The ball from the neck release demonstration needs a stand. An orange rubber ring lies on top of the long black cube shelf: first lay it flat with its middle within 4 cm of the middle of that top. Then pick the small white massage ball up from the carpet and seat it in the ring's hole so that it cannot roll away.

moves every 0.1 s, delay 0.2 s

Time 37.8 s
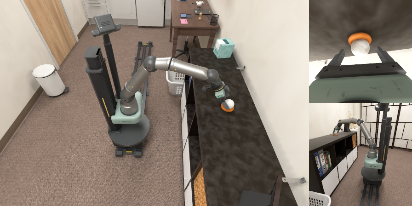C549 R615690421562577482528500596105e493647460

R476466508
R478469506
R484478504
R490486503
R495493502
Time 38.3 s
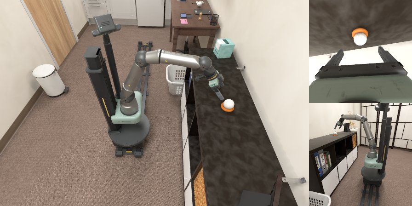C549 R603674425562576482528501596109e482642463

hold
hold
hold
hold
hold
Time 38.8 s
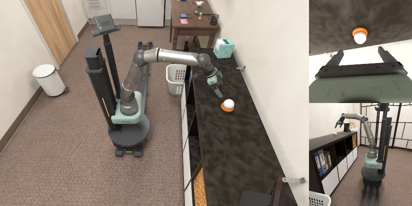C549 R601672425562577482528501596109e480641463

hold
hold
hold
hold
hold
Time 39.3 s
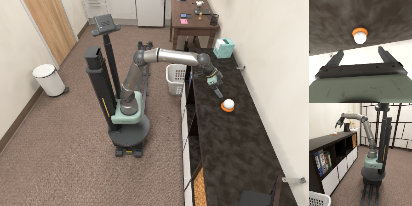C549 R601672425562577482528500596109e480641463

done
